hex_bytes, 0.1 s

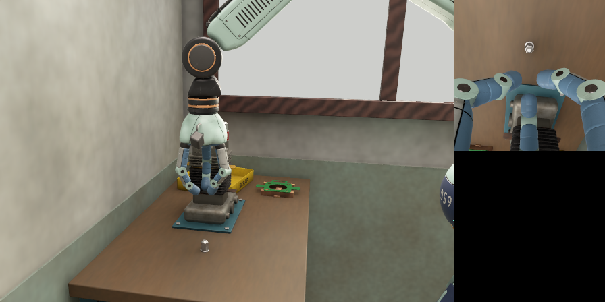R -43 271 777, 0 100 0, -83 0 56, 19, tips 0 -18 146, 15 9 147, -16 9 147. Base. Camera 411, 0 25 97, 100 -1 0

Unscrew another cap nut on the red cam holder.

7FD8026FA7FF7E8A6BDCC800800800800800800800800800800800800
